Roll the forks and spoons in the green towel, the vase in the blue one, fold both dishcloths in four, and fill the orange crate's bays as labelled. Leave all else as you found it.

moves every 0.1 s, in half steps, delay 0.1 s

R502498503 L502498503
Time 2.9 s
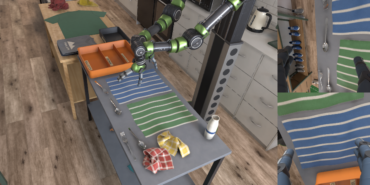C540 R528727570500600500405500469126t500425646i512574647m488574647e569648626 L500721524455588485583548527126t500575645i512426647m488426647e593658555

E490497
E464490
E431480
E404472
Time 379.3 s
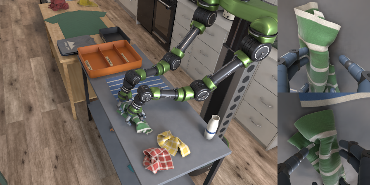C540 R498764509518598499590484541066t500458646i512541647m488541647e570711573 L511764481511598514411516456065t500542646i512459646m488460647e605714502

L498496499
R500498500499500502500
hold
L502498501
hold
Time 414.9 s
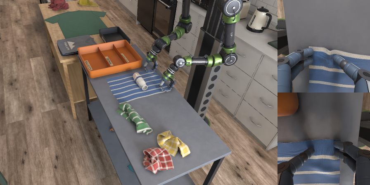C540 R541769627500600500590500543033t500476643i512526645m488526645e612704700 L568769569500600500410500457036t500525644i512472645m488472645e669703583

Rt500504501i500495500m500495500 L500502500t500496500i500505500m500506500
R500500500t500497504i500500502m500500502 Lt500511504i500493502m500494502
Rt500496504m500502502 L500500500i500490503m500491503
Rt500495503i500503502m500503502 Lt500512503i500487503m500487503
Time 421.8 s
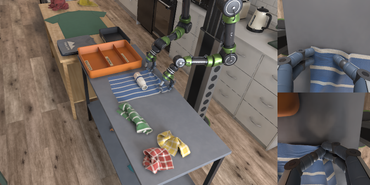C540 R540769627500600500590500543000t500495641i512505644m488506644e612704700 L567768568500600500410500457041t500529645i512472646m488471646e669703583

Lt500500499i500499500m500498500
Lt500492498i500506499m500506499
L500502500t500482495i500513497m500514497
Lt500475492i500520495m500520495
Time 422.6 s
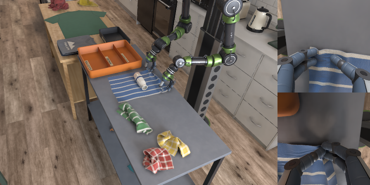C540 R540769627500600500590500543000t500495641i512505644m488506644e612704700 L567769568500600500410500457032t500525645i512476645m488476645e668703583

Li500498501
Lt500490497i500507499m500506499
L504504502t500479493i500515496m500514496
Lt500474489i500520493m500520493
Lt500507503i500495502m500495502
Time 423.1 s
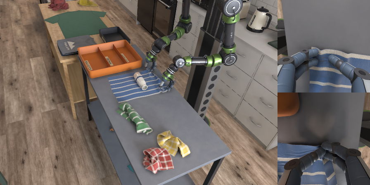C540 R540769627500600500590500543000t500495641i512505644m488506644e612704700 L567769568500600500410500457012t500513641i512484644m488484644e668703583

hold
Lt500516507i500489504m500489504
Li500494502m500494502
Lt500503502i500496502m500497502
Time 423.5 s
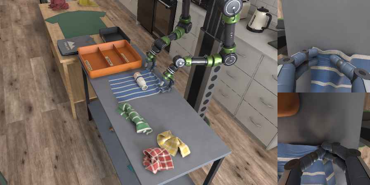C540 R540769627500600500590500543000t500495641i512505644m488506644e612704700 L567768568500600500410500457024t500521645i512480646m488480646e669703583

Lt500497499i500501500m500501500
Lt500485495i500511497m500511497
Lt500475488i500520493m500519493
Lt500479490
Lt500512505i500492503m500492503
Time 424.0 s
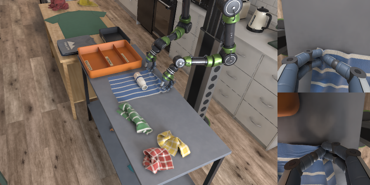C540 R540769627500600500590500543000t500495641i512505644m488506644e612704700 L567769568500600500410500457000t500504638i512492642m488491642e669703583

Lt500517508i500488505m500490505
L502498501t500519508i500487505m500489505
Lt500507503i500492503
Lm500495502
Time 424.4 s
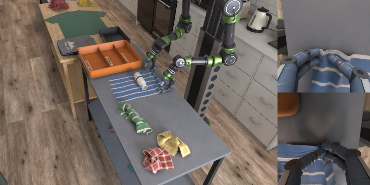C540 R540769627500600500590500543000t500495641i512505644m488506644e612704700 L567768568500600500410500457020t500519646i512482646m488483646e669703583

hold
Lt500494498i500504499m500503499
Lt500482492i500514495m500514495
Lt500472485i500523490m500522490
Lt500475486i500521491m500521491
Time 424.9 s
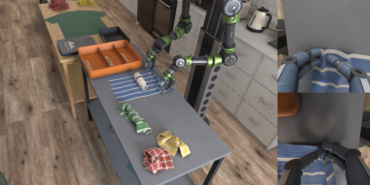C540 R540769627500600500590500543000t500495641i512505644m488506644e612704700 L567769568500600500410500457003t500509642i512489644m488490644e669703583

Lt500487494i500512495m500512495
hold
Lt500486493i500511495m500514494
Lt500484491i500514494m500516493
L502500501t500483490i500515493m500518492
Lt500482490i500516493
Lt500482489
Lt500481489i500515492m500518491
Li500516492m500519491
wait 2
R498488499502500501500 L499488497t500480488
R496476498505500503500 L497476497
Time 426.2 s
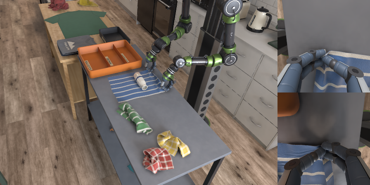C540 R540769627500600500590500543000t500495641i512505644m488506644e612704700 L568769568500600500410500457000t500504640i512495644m488493644e669703583

R493468497505500503500 L494468495
R492466498507500503500 L494466495500498500500i500516491
R492466498507502503500 L491466496
R490464498507500503500 L491466496
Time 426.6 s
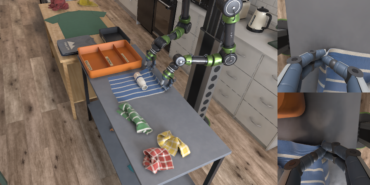C540 R539764627499600503590500543000t500495641i512505644m488506644e611704699 L567764567500600500410500457000t500504641i512495644m488493644e668703583

R489464495507500503500 L487464494
R485464493509500504500i500487494 L486464492
R482464492511500505500 L483464490
R480464491511500505500 L483464490
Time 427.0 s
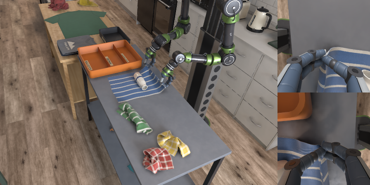C540 R537758626496600508591500542000t500495641i512505644m488506644e608705697 L564758566500600500410500457000t500504641i512495644m488493644e666703583

R481464489511500505500 L480462491
R481462489511500505500 L480462491
R481464489509500504500 L480464491
R478466490507500503500 L478466490
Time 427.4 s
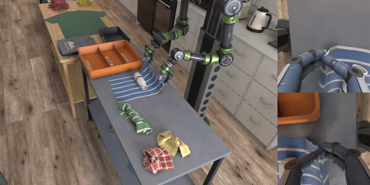C540 R533751625493599515591500542000t500495641i512505644m488506644e604706692 L561752565500600500410500456000t500504641i512495644m488493644e662705583

R475470488505500504500 L475470488
R471474487 L471474487
R469478486504500502500 L469480486
R467482485502500501500 L467482485
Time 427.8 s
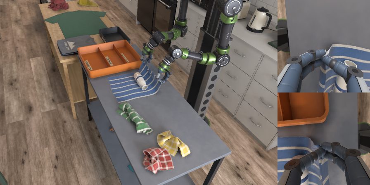C540 R528746622491598518591500542000t500495641i512505644m488506644e601707687 L556746562500600500410500456000t500504641i512495644m488493644e656706583

R465482484 L465482484
R465482484 L466480482
R465482484 L466482482
R467482485 L467482485
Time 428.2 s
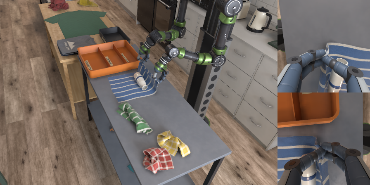C540 R522743619491598519591500542000t500495641i512505644m488506644e596707682 L550743559500600500410500457000t500504641i512495644m488493644e649707582

R467484485 L465484484
R465488484 L465488484
R465494484 L465494484
R465502484 L465500484
